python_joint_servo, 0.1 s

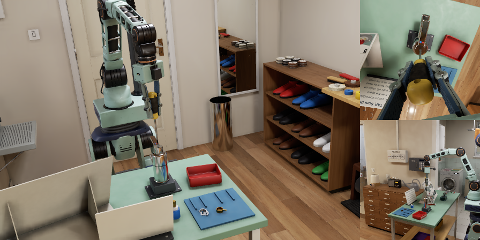R joints 2 21 9 86 -3 73 -18, 535 44 333, 1 0 -100, -42 91 0, 28. Torso joints 442. Base. Camera 1865 -289 838, -88 29 -37, 34 94 -8
arm.servo_j([0.028, 0.361, 0.149, 1.507, -0.053, 1.266, -0.310])
arm.gripper.move(0.028)
torso.move(0.442)
base.move(0.000, 0.000, 0.000)

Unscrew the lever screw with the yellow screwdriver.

arm.servo_j([-0.039, 0.359, 0.067, 1.507, -0.028, 1.265, 0.153])
arm.gripper.move(0.019)
